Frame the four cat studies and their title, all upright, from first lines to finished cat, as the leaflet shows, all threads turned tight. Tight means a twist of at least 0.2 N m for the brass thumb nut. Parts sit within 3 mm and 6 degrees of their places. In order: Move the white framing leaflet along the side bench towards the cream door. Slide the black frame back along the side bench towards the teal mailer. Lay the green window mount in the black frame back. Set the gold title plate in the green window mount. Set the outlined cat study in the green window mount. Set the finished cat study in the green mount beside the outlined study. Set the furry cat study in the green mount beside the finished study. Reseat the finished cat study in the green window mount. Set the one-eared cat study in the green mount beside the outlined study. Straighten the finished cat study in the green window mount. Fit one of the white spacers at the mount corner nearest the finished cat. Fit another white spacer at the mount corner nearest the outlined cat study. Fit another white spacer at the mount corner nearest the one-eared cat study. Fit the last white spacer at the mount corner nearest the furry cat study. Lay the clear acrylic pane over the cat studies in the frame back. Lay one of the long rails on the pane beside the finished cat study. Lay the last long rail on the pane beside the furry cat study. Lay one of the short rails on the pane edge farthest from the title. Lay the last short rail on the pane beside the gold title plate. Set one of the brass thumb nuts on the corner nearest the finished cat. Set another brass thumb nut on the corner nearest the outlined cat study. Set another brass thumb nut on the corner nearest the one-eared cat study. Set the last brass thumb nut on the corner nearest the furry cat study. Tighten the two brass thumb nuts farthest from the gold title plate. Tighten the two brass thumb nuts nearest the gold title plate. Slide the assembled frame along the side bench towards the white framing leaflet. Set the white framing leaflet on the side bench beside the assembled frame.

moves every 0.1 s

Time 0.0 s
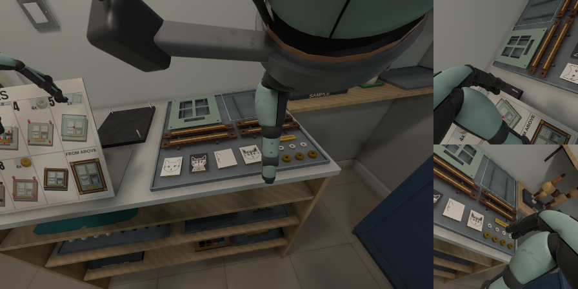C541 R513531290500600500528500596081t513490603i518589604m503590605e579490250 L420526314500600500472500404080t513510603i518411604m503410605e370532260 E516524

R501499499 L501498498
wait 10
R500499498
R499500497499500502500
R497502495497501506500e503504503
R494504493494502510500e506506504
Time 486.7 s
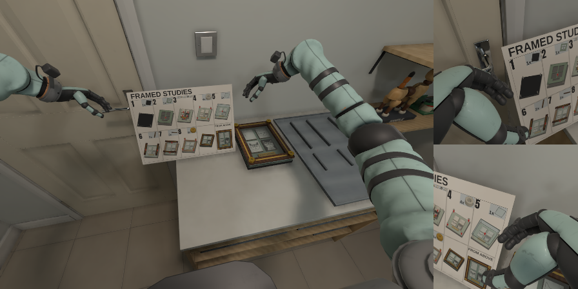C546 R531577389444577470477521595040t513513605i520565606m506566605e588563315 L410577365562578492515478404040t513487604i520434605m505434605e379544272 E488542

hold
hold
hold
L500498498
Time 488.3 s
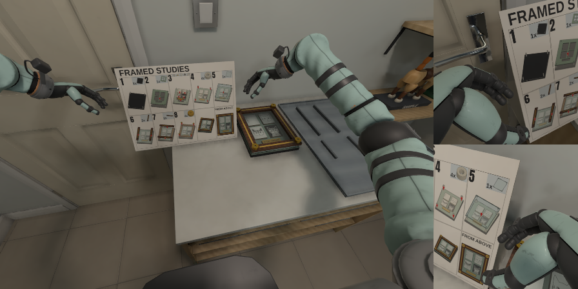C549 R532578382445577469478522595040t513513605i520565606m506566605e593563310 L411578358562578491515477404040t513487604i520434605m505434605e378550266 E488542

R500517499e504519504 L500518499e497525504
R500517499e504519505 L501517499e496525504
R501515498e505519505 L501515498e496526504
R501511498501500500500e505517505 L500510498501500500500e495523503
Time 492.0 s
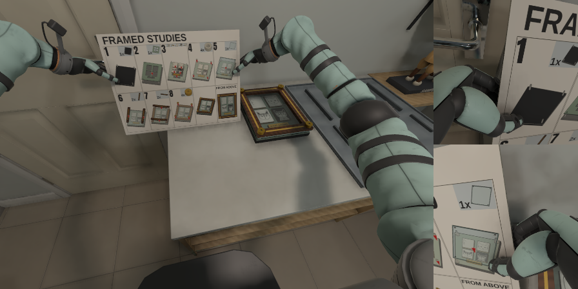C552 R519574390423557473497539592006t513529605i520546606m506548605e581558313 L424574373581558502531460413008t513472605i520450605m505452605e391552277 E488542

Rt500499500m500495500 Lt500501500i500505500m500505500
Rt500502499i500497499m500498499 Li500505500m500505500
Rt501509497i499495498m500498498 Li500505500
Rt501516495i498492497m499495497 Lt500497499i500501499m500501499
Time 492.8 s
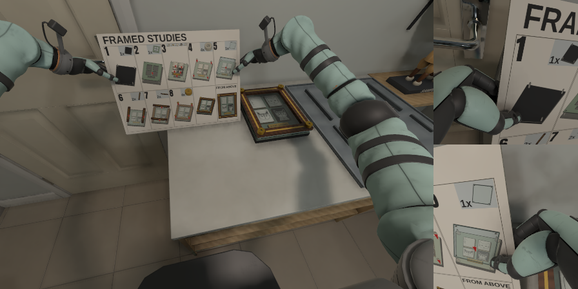C552 R518575390423557473497539592000t513532604i520542605m505543604e581558313 L424574373581558502531460413000t513468604i520457605m505457605e391553277 E488542

R500493499i497488495 L500494499i498509496
R501488498m500494497 L500489497
R501483494 L501483493t502483493
R502479489 L502479489
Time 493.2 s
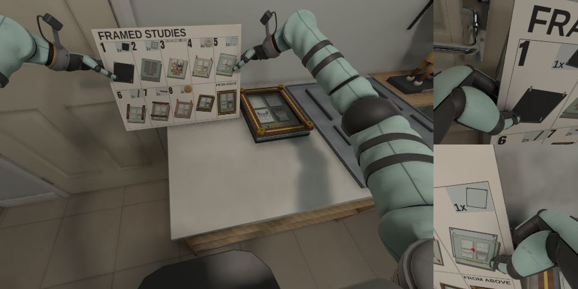C553 R519572390423558473497540592000t513531604i523540605m504543604e582556312 L425572372581558502531460413000t512468604i520458604m503457605e390551276 E488542

R504477484 L503478485t503482493i498506497m501511494
R504478480 L504479481
R505481476 L505481476500500499500
R506484473 L505484472
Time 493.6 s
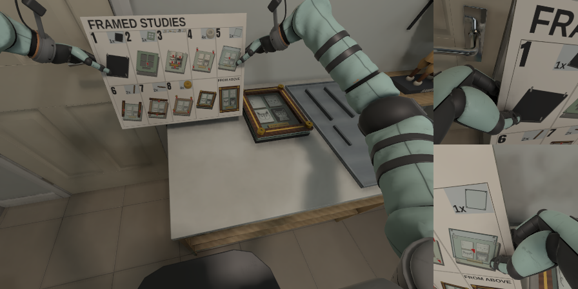C553 R520563383423558473497539592000t513531604i522540605m504543604e589554310 L426563366581558503531461413000t512468604i520458604m506457605e384547271 E488542

R506486470 L506486470
R506487469 L506487469e485491479
R506488469 L506488468
R506488470 L507487470
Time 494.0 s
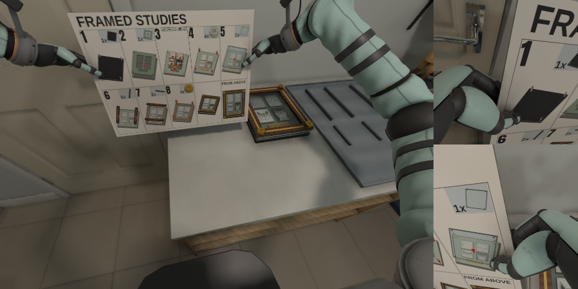C552 R522558369423558473497539592000t513531604i522540605m504543604e600552304 L428557351582558503531461413000t513468604i520458604m506457605e377543261 E488542

R506489474 L506489474
R505491480 L504491480
R502494489t503520492i494489495m500493496 L502495489
hold
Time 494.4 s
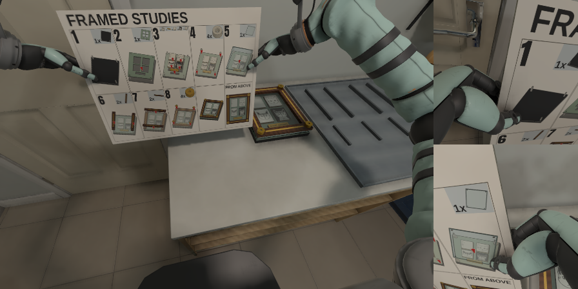C552 R524554361423558473497539592000t512531604i522540605m504543604e605550300 L430554343582557503531461413000t513468604i520458604m506457605e373541255 E488542

R500499499
hold
hold
hold
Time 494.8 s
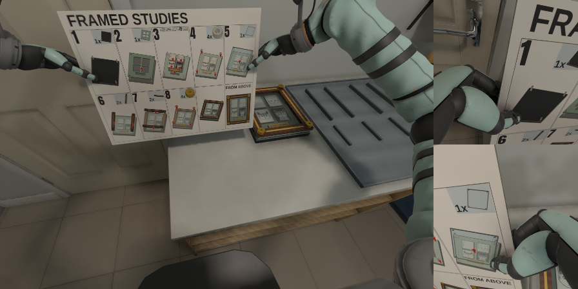C553 R524555361423557473497539592000t512531604i519541605m504543604e606550300 L430554343582557502530460413000t513468604i520458604m506457605e374541255 E488542

L500497498
L500497498
R500498499
hold
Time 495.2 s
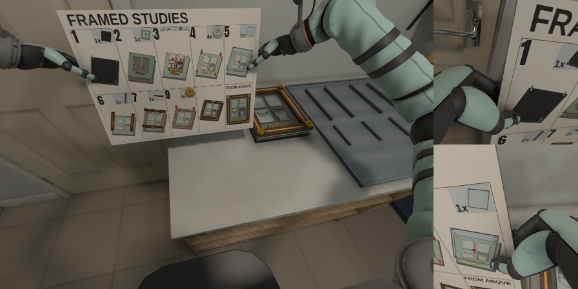C552 R524554361423557473497539592000t512531604i519541605m504543604e605550300 L430554343582557502530460413000t513468604i520458604m506457605e373541255 E488542

hold
hold
B495495500
B486487500
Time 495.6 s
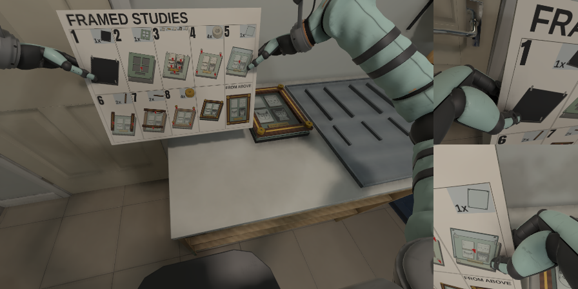C553 R524554361423558473497540592000t512531604i519541605m504543604e606550299 L430554343582557502530460413000t513468604i520458604m506457605e374541254 E488542

R504497496 B477479500
B470472499
B463466499
B458461499
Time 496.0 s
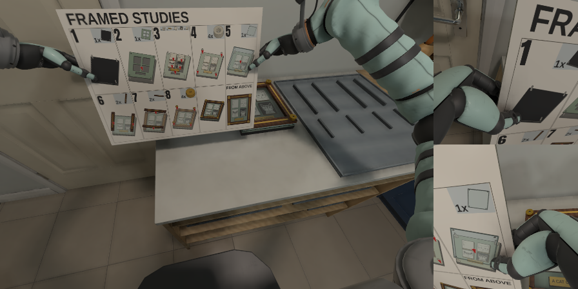C553 R525554360423558473497539592000t512531604i519541605m504543604e610549297 L431554342582557502530460413000t513468604i520458604m506457605e377540252 E488542

Lt503482493m498512493 B455458499
B454457499
B454457499
B456459499
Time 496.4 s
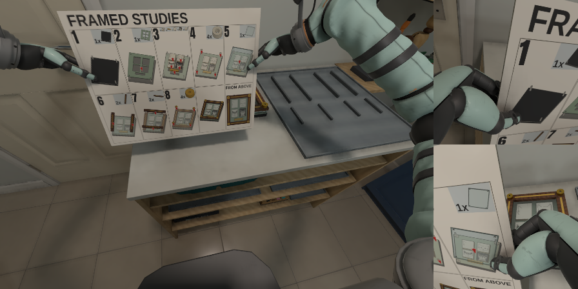C552 R524554360423557473497539592000t512531604i519541605m504542604e606550300 L430554343582557502530460413000t512468604i520458604m504457605e373541255 E488542

B460464499
B466469499
Rt502519492 B474475500
B482483500
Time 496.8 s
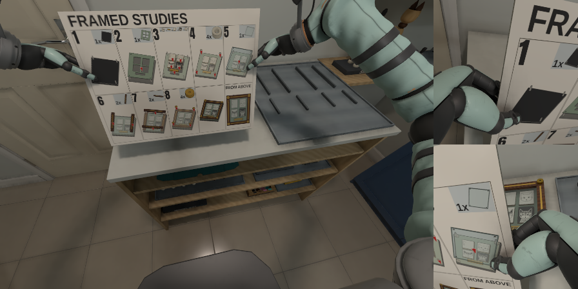C552 R524554361423557473497539592000t512531604i519541605m504542604e604550301 L430554344582558502530461413000t512468604i520458604m503457605e372541256 E488542

B491492500
hold
hold
hold
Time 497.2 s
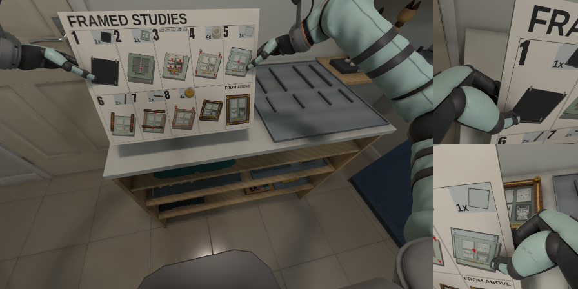C552 R524555361423557472497540592000t512531604i519541605m504542604e605550300 L430554343582557502530460413000t512468604i520458604m503457605e374541255 E488542

hold
hold
hold
hold
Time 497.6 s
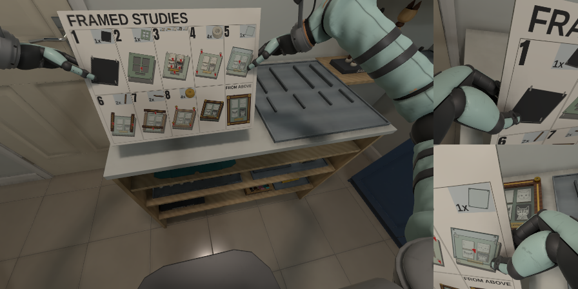C552 R524554360423557473497539592000t512531604i519541605m504542604e605550300 L430554343582557502530460413000t512468604i520458604m503457605e373541255 E488542

hold
hold
R500499498 L500499498
R500506497499500500500 L500506497498500500500
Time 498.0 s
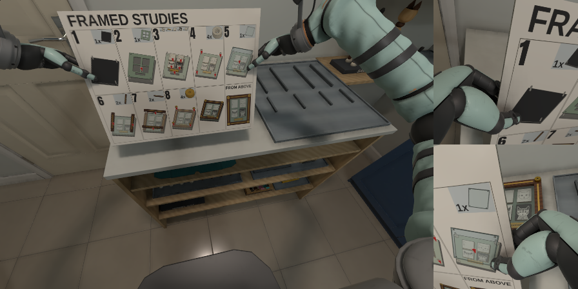C553 R524554361423557473497540592000t512531604i519541605m504542604e606550300 L430554343582557502530460413000t512468604i520458604m503457605e374541254 E488542

R500513497497500499500 L500514496497500499500
R499518497496500499500 L499518496496500499500
R498519497496500499500 L498519497496499499500
R499518497497500499500 L499519497496499499500
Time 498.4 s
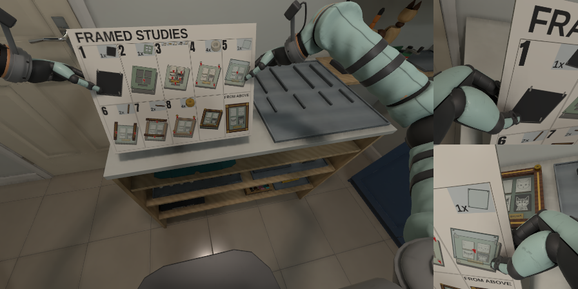C552 R523561360423557470497544590000t512531604i519541605m504542604e606553300 L430561342582557499530456415000t512468604i520458604m503457605e373544254 E488542

R500517497497500499500 L499518496
R500516497 L500516497498500500500
R500515498 L500515498
R500512499 L500512499
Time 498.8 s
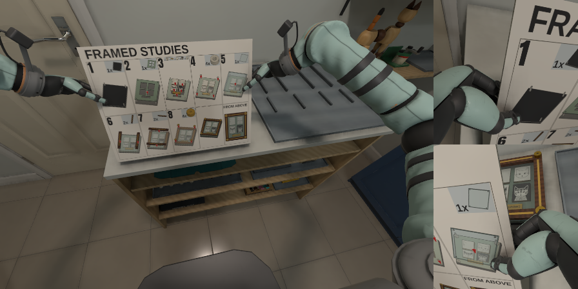C552 R523570359424557468498547588000t512531604i519541605m504542604e606556299 L429570341583556498530452417000t512468604i520458604m503457605e373547253 E488542

R500509499 L500509499
R501506499 L500507498
R501504499 L500504498
hold
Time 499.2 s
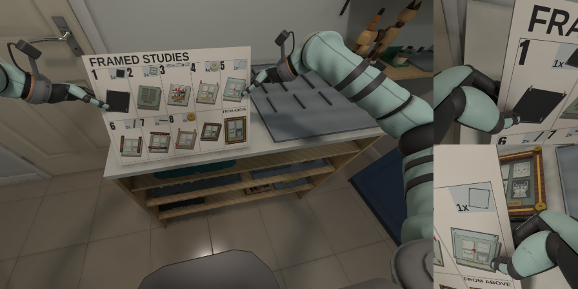C552 R523574359424556468498547588000t512531604i519541605m504542604e606558298 L429574341583556498530452417000t513468604i520458604m503457605e373549253 E488542

L500500499
L500500499
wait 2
Lt502481492
R499499499m501492495
hold
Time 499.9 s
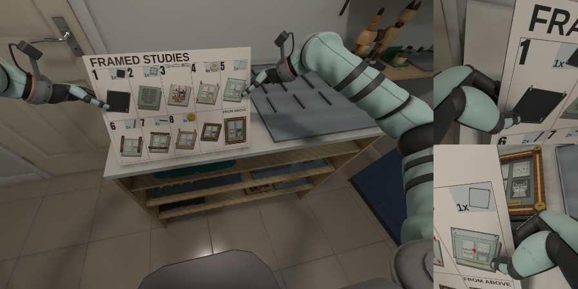C552 R523575360424556468498547588000t512531604i519541605m505542604e606558299 L429574341583556498530452417000t513468604i519458604m503458605e372549253 E488542

R499499499m500494496
Rm498497498
hold
hold
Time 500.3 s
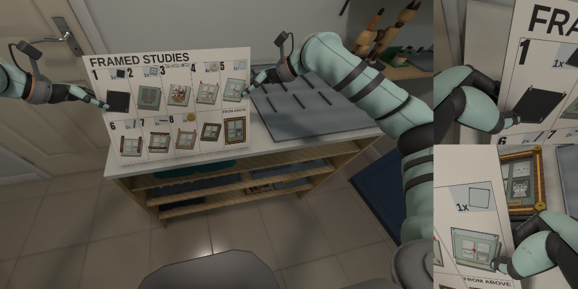C552 R523575360424556468498547588000t512531604i519541605m506543603e606558299 L429574341583556498530452417000t512468604i519458604m503458605e372549254 E488542

Rt501510497i498494498m500497499 Lt501490497i499503499m501506497
Rt500499500i500500501m501500500 Lt499500500i500501500m500501500
Ri500501500m501501500 Lt500501500i500499500m500499500
Rt500499500i500501501m500502500 Lt500501500i500498500m499498500
Rt500498500i500502501m500502500 Lt500501500i500497500m499497500
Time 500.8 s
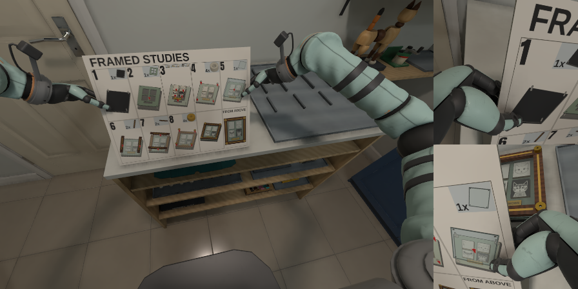C552 R523575360424557468498547588001t512529605i519542605m506543604e606558299 L429574341583556498530452417001t512471605i520457604m504457605e373549253 E488542

Rt500498500i500502500m500503500 Lt500502500i500497500m499497500
Rt501492500i500511501m500509501 Lt500508499i501490500m500490500
Rt501488500i500518500m500515501 Lt500513499i501485501m501485500
Rt501484500i500523500m500518501 Lt500515500i500482501m502482500
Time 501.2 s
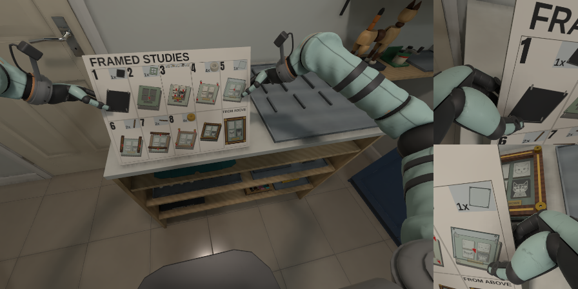C552 R523575359424557468498547588017t512522605i519551606m506552604e606558299 L429575341583556498530452417017t512477604i520448604m503447605e373549253 E488542

Rt500490500i500514499m499513501 Lt500510500i500487501
Rt500495500
Ri501502499m499503500 Li500497500
Lm501499500
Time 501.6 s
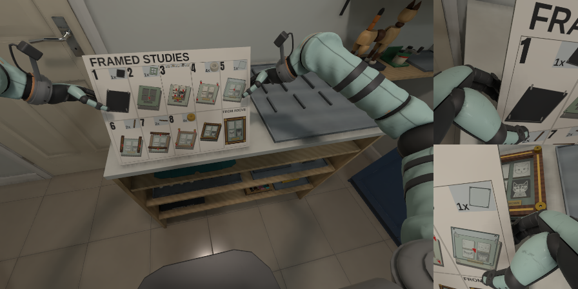C552 R523575359424557468498547588040t512513605i519565605m506565605e606558299 L429575341583556498530452417039t512487604i520435605m505435605e373549253 E488542

hold
R505499500 L496499498
R513499501 L488499496
R519498502 L482498495
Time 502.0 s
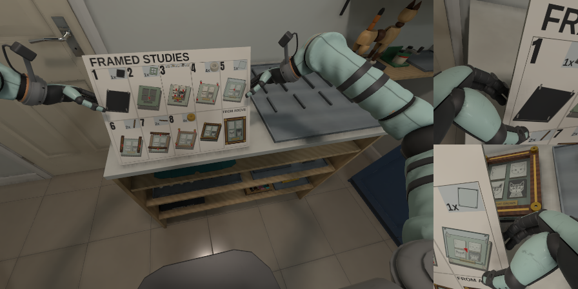C552 R527575360424557468498547588041t512513605i520566605m505566605e607558298 L426575340583556498530452417040t512487604i520435605m505434605e372549252 E488542

R521498503 L479498494
R521498501501498499500 L480498492501502501500
R519497497504495497500 L483497489503505504500
R515496491507492495500 L489496486504507508500
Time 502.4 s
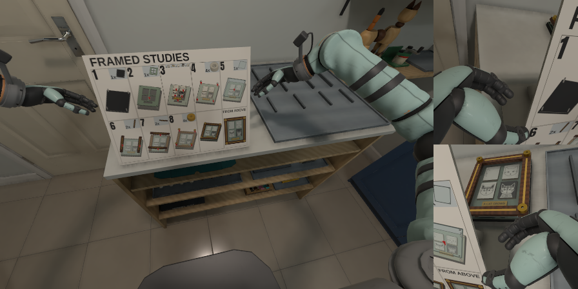C552 R535575360426559467496545589041t512513605i520566605m505566605e610557294 L418574338581558496528455415040t512487604i520435605m506434605e370548247 E488542

R510495486509490493500 L497495483505510510500
R506495483510488492500 L502495481506512511500
R505495482510488492500 L503495481507512512500
R504495482510488492500 L503495482507512512500
